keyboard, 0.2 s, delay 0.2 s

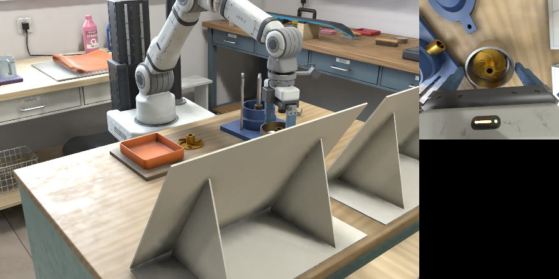R 178 445 1113, -1 100 0, 31 0 -95, 110. Camera 532, 0 39 92, 100 0 0

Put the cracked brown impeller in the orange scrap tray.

> r1
